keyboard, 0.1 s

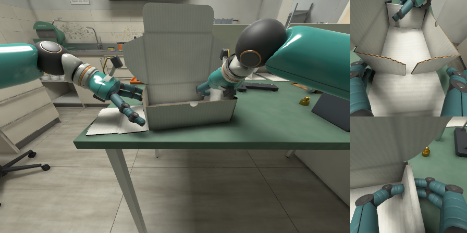R 128 166 421, -6 67 74, 100 0 8, 15, tips 0 -16 129, 12 15 130, -12 16 131. L -87 172 331, 82 57 6, 11 -7 -99, 126, tips 0 87 138, 12 -85 140, -12 -85 140. Base. Head 0 32. Camera 202, 0 52 85, 100 0 0

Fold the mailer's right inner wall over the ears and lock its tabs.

R> f3 x15 index 0 -1 -1
